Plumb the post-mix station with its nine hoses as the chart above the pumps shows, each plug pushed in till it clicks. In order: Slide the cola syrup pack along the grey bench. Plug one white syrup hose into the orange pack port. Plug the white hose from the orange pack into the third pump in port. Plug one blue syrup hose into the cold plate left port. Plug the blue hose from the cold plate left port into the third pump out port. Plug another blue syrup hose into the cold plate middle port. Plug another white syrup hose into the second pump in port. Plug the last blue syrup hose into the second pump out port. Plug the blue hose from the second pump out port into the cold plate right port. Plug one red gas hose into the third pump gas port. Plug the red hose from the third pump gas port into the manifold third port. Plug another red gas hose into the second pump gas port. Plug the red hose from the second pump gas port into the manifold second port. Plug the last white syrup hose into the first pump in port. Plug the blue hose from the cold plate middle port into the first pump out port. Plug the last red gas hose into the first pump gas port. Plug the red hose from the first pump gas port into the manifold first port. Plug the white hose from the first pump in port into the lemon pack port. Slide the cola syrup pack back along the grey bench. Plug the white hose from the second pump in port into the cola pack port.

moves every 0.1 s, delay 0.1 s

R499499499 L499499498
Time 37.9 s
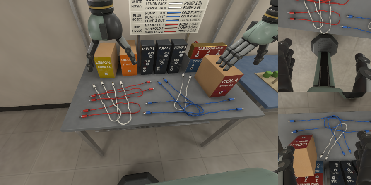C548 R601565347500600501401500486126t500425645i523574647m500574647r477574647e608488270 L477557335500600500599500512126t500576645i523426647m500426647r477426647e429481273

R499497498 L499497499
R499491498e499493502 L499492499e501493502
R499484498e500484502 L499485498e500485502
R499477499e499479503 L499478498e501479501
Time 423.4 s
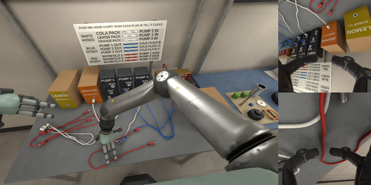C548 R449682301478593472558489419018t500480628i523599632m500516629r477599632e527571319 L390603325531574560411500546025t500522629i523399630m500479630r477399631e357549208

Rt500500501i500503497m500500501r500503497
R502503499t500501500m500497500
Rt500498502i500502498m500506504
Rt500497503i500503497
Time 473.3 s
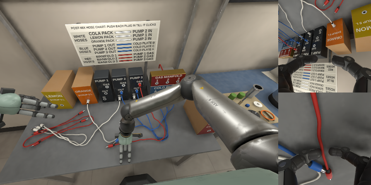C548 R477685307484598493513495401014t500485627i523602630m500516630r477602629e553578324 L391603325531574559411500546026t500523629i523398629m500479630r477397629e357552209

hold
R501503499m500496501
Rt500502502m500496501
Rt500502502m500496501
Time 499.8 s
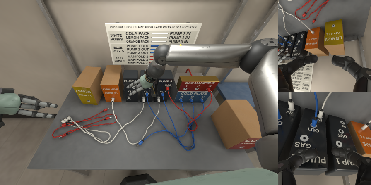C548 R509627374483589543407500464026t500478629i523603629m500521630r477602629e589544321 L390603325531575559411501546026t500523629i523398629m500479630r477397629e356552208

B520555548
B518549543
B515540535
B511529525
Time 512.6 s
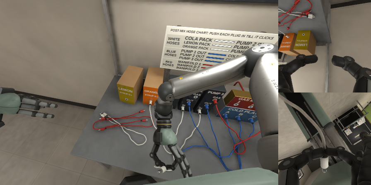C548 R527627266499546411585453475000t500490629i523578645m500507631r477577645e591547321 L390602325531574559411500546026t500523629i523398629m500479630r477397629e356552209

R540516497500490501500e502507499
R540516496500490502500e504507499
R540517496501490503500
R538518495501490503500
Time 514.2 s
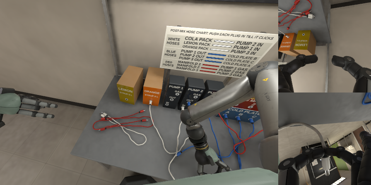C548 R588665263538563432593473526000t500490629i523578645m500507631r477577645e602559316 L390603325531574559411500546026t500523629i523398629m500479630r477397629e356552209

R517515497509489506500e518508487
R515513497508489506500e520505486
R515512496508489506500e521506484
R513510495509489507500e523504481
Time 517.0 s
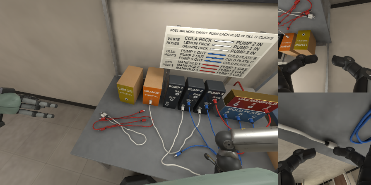C548 R603675261535592484578481560032t500475629i523599632m500524631r477602629e638566274 L390602326531574559411500546026t500523629i523398629m500479630r477397629e356552209

R498491500i500504496
hold
hold
hold
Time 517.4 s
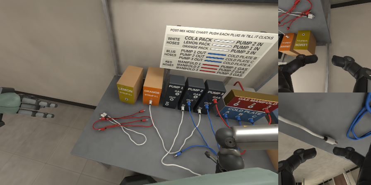C548 R603671262535592483578481559031t500475629i523599632m500523631r477602629e638565274 L390602326531574559411500546026t500523629i523398629m500479630r477397629e356552209

hold
hold
R500500500i500504496
R499500500
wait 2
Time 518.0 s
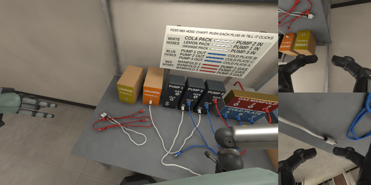C548 R602671262535592483578481559031t500475629i523599633m500523631r477602629e638565275 L390602326531574559411500546026t500523629i523398629m500479630r477397629e356552209

Ri500504496
R501498499
R502491503499503500500
R503484508498505500500i500504496
R505481512497507500500
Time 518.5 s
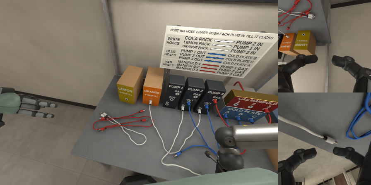C548 R602669262534592482579482558031t500475629i523598633m500523631r477602629e638564274 L390602326531574559411500546026t500523629i523398629m500479630r477397629e356552209

R506482516495510500500
R507483520494512500500i500504496
R508482522493514500500
R508482525492516500500
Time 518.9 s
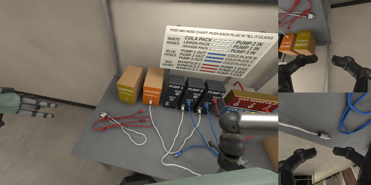C548 R604662269531591472587486548031t500475629i523598633m500523631r477602629e639556273 L390602326531574559411500546026t500523629i523398629m500479630r477397629e356552209

R505488519494512501500i500504496
R502495508
Ri500506494
R500500499
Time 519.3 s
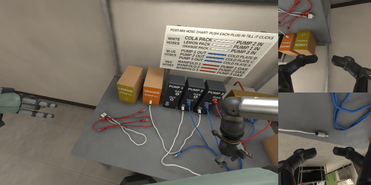C548 R606656276524588460594490534031t500475629i523598633m500523631r477603629e638551275 L390602325531574559411500546026t500523629i523398629m500479630r477397629e356552209

hold
Ri500504496
Rm500499500
R493499501500503499500
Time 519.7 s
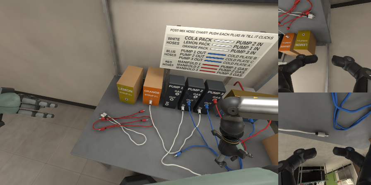C548 R606657277524588460593490534031t500475629i523599632m500523631r477603629e638551276 L390602326531574559411500546026t500523629i523398629m500479630r477397629e356552209

R482499503499508498500t500506497i500502498m500491496r500497502e486492527
R470499505497512498500t500502500i500504496m500498500r500501500e477491539
R460500508496515498500t500504498i500503497m500494497r500499501
R455500509496517498500t500498501i500505496m500502502r500502499
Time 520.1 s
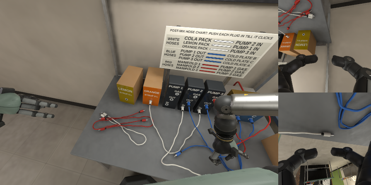C548 R599657278522587456596489525023t500478628i523598633m500518629r477601630e633548286 L390602326531574559411500546026t500523629i523398629m500479630r477397629e356552210

R454499509496518497500t500499501i500504496
R456499508496518497500t500499501
R456499509496519498500i500504496
R460500511498519499500i500504496
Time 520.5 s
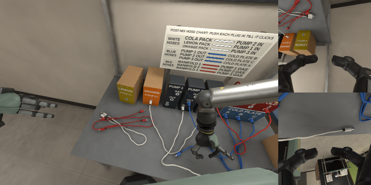C548 R579656282513583446599485500025t500477629i523599633m500520630r477603629e621549301 L390602325531574559411500546026t500523629i523398629m500479630r477397629e356552209

R463500513499519498500i500504496e487504513
R468500515501518498500e490500510
R471501516503518498500
R473501518504518499500
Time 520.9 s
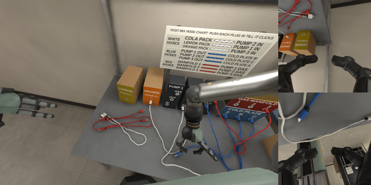C548 R562656288500581442595481473025t500477629i523598633m500520631r477603629e615550307 L390602325531574559411500546026t500523629i523398629m500479630r477397629e356552209

R475501518504518499500
R476501518505518498500i500504496
R476501518505518498500
R475501519505519498500
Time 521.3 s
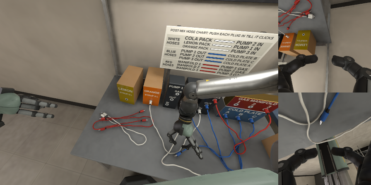C548 R550657296488585448583480448025t500477629i523598633m500520631r477603629e614552308 L390602325531574559411500546026t500523629i523398629m500479630r477397629e356552209

R475500519505519498500
R475500518505518498500i500504496
R475501518504517498500
R476502518504518498500
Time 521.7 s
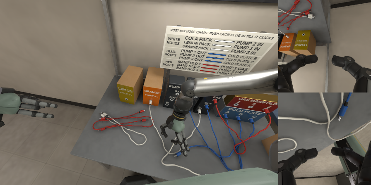C548 R539657305478589459565482426025t500477629i523598634m500520631r477603629e613554309 L390602325531574559411500546026t500523629i523398629m500479630r477397629e356552209

R477502518505518498500
R478504519505518497500i500504496
R480507519504518496500e485503511
R483510519504518495500
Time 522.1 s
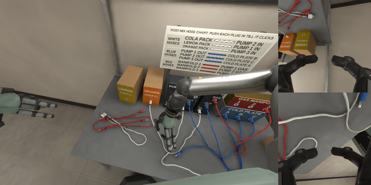C548 R528659314472592471542484411025t500477629i523597634m500520631r477603629e609556311 L390602325531574559411500546026t500523629i523398629m500479630r477397629e356552209

R485513520504518494500
R487515519503517494500i500504497
R488516520503517494500
R489516519503516494500
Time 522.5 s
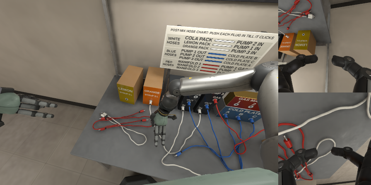C548 R521664323474595482515486402025t500477629i523597634m500520631r477603629e602559316 L390602325531574559411500546026t500523629i523398629m500479630r477397629e356552209

R489516518503516494500i500504496
R491513515502513494500
R494509511502509496500i500504497
R497505506502506498500
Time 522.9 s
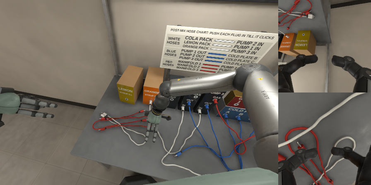C548 R517671331480598490492489401025t500477629i523599632m500520631r477603629e593563320 L390602325531574559411500546026t500523629i523398629m500479630r477397629e356552209

hold
R502499499500500500500i500501499
hold
Rt500501500m500499500
